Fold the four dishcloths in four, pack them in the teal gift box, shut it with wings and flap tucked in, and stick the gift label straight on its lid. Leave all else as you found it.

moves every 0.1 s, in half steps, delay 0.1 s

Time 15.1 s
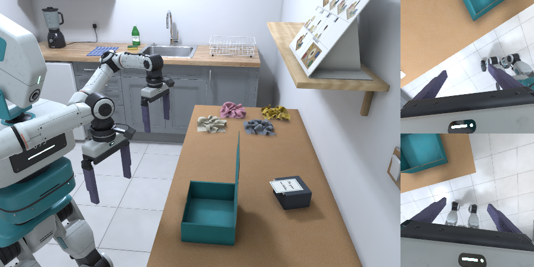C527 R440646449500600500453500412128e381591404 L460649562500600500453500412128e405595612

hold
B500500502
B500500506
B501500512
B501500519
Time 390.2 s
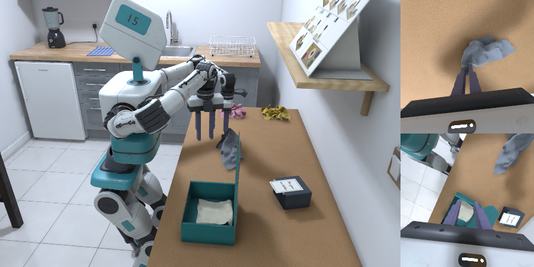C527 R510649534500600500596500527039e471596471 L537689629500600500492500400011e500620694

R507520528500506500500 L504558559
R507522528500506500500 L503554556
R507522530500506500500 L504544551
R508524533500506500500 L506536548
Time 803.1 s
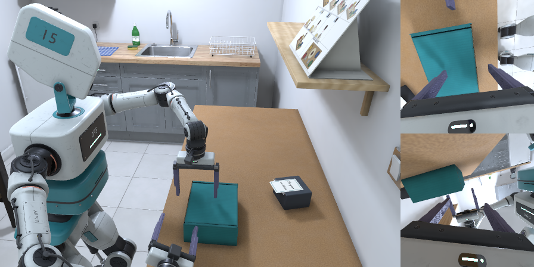C527 R489683454509500600408461509105e418646377 L504686494504600500401504509128e471614562

L544466524497504475462
L550466526496506472500
L550470529496506472481
L553478532496506472500
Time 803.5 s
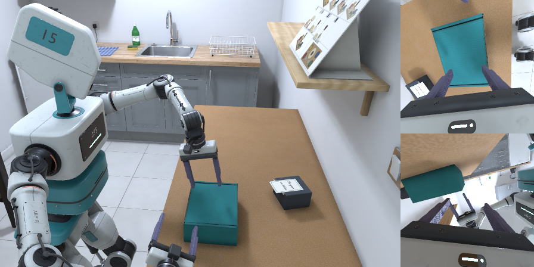C527 R489683454509500600408461509105e418646377 L513679500523597497404523513081e469609570

L558484536495508469490e490488548
L561486538495510469500
L564488541494510468490
L567490544492510467500
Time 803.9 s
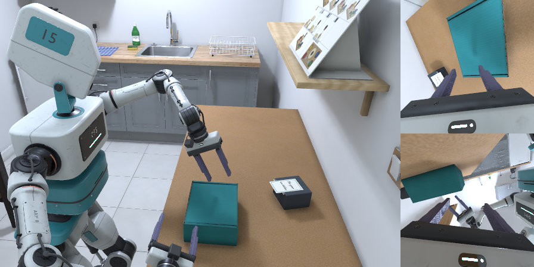C527 R489683454509500600408461509105e418646377 L526675508544589491412545518061e467607581

L568492542492512467490
L566494538492512467500
L562498533490510466496
L559502529490508466500e486530545
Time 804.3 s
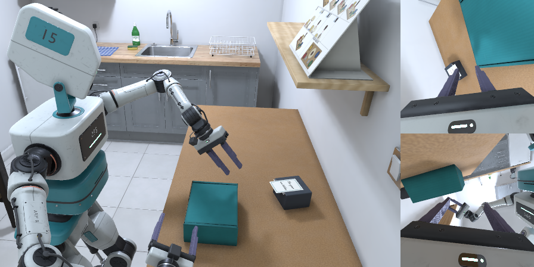C527 R489683454509500600408461509105e418646377 L541674516564575481428566521046e464611594

L557508526489510468496e489534538
L557512521488510467500
L555520522488510467496
L551524520487510468500
